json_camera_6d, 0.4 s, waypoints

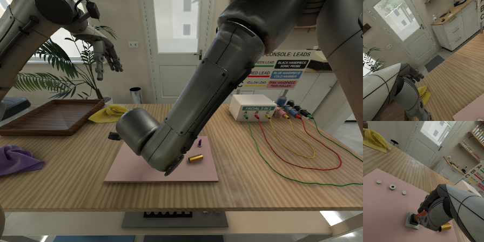R -74 118 467, 0 80 60, 26 -58 77, 4, tips 17 39 134, 25 60 135, 7 58 135, -11 54 132. L -265 -184 458, 0 81 58, -5 58 -81, 104, tips 9 10 133, 25 -112 135, 7 -113 135, -11 -113 131. Camera 450, 0 -81 -59
{"right": {"position": [-0.074, 0.118, 0.467], "rotation": [-0.967, -0.153, 0.205, 0.255, -0.578, 0.775], "gripper": 0.004, "thumb": [0.017, 0.039, 0.134], "index": [0.025, 0.060, 0.135], "middle": [0.007, 0.058, 0.135], "ring": [-0.011, 0.054, 0.132]}, "left": {"position": [-0.265, -0.184, 0.458], "rotation": [0.999, 0.030, -0.040, -0.050, 0.584, -0.810], "gripper": 0.104, "thumb": [0.009, 0.010, 0.133], "index": [0.025, -0.112, 0.135], "middle": [0.007, -0.113, 0.135], "ring": [-0.011, -0.113, 0.131]}}

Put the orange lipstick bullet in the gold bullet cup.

{"right": {"position": [-0.074, 0.114, 0.464], "rotation": [-0.965, -0.154, 0.211, 0.261, -0.563, 0.784], "gripper": 0.000, "thumb": [0.018, 0.047, 0.131], "index": [0.024, 0.054, 0.133], "middle": [0.006, 0.055, 0.133], "ring": [-0.011, 0.054, 0.132]}, "left": {"position": [-0.265, -0.184, 0.457], "rotation": [0.999, 0.031, -0.039, -0.050, 0.584, -0.810], "gripper": 0.104, "thumb": [0.009, 0.010, 0.133], "index": [0.025, -0.112, 0.135], "middle": [0.007, -0.113, 0.135], "ring": [-0.011, -0.113, 0.131]}}
